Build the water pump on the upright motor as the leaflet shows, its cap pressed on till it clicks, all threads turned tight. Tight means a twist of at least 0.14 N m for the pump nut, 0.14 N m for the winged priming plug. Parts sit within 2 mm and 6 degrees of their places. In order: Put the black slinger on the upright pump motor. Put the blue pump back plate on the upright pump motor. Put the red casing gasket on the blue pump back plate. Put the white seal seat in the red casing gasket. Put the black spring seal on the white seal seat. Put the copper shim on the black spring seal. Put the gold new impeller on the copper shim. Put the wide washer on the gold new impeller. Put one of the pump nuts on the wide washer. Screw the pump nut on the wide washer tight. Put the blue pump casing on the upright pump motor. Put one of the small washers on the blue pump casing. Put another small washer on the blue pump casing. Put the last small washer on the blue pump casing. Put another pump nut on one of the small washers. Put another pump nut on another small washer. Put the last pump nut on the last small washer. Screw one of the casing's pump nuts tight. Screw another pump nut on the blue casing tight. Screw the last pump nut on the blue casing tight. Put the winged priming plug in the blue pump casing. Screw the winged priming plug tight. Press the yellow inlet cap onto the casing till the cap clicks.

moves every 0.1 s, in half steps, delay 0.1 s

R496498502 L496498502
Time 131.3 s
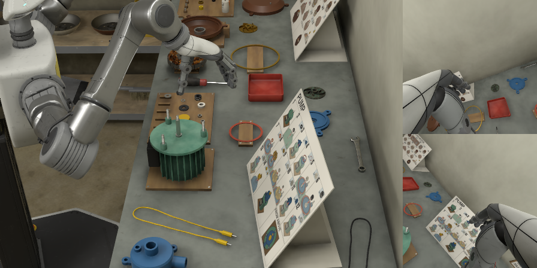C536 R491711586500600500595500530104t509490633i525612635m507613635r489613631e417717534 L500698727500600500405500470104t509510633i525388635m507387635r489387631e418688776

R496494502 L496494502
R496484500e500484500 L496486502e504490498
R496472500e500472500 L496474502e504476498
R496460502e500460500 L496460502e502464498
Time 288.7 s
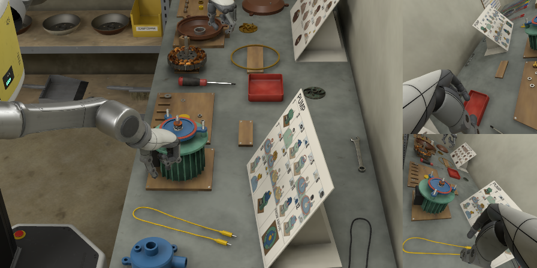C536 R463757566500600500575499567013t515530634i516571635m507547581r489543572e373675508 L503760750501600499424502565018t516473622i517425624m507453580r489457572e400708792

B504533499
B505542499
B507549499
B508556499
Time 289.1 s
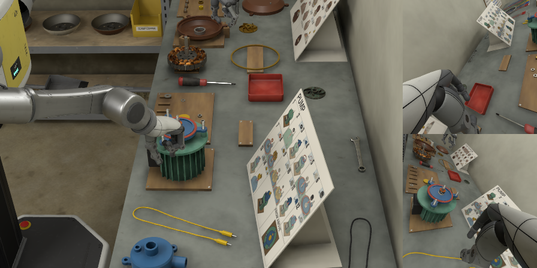C536 R466757585500600500575500566013t515530634i516571635m507547581r489543572e376675524 L507760768501600499424502565018t516473622i517425624m507453580r489457572e404708809

B508562499
B508567499
B509569499
B510570499
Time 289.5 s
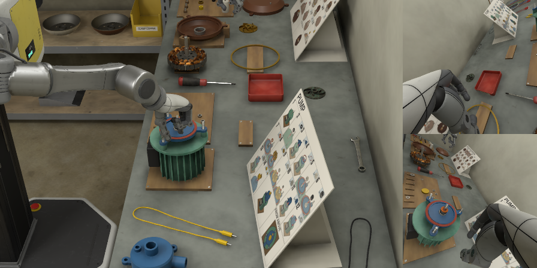C536 R470757609500600500575500566013t515530634i516571635m507547581r489543572e380675551 L512760792501600499424502565018t516473622i517425624m507453580r489457572e409708836

B510570498
B509569498
B508566499
B508561499
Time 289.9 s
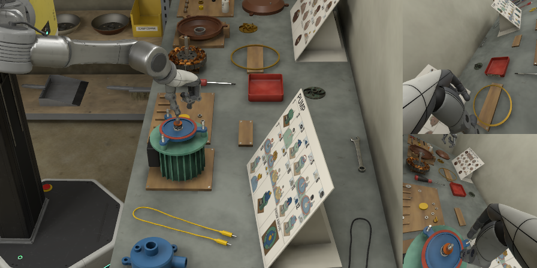C536 R476757641500600500575500566013t515530634i516571635m507547581r489543572e385675580 L518760824501600498425502566018t516473622i517425624m507453580r489457572e415708864

B508556499
B507549499
B505541499
B504532499
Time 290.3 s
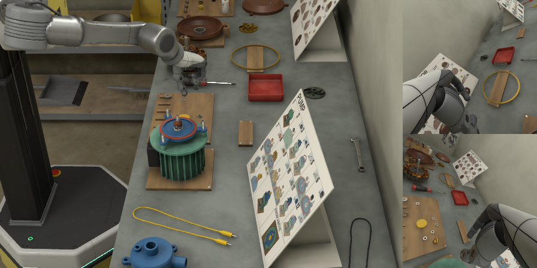C536 R479757659500600500575500566013t515530634i516571635m507547581r489543572e388675601 L522761841501600498425502566018t516473622i517425624m507453580r489457572e420708885

B503523500
B502513500
hold
hold
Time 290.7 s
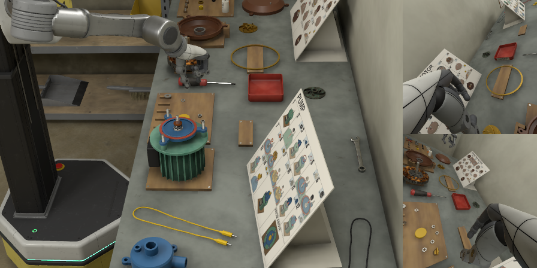C536 R480757665500600500576500566013t515530634i516571635m507547581r489543572e389675607 L523760847501600498425502566018t516473622i517425624m507453580r489457572e421708891

hold
hold
hold
hold
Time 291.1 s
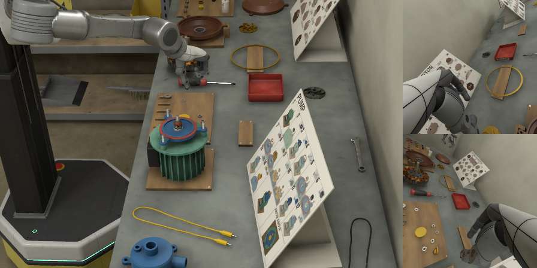C536 R480757664500600500576500566013t515530634i516571635m507547581r489543572e389675607 L523760847501600498425502566018t516473622i517425624m507453580r489457572e421708891

Lt499502502i500497503m499500504
Lt497511509i501485510m499498521
Lt495525512i503473512m498477544
Lt494532508i505471507m500451549
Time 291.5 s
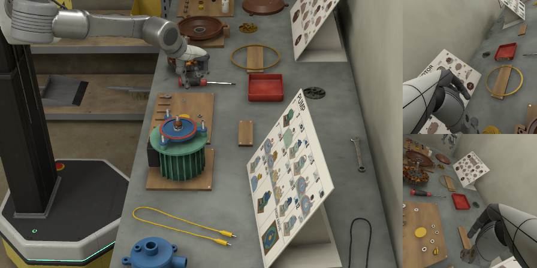C536 R480757664500600500576500566013t515530634i516571635m507547581r489543572e389675607 L523760847501600498425502566040t513485632i518408635m506450604r489457572e421708891

Li506480501m501447532
Li506491498m502457510
Lt499505498m501477500
Lt500503499
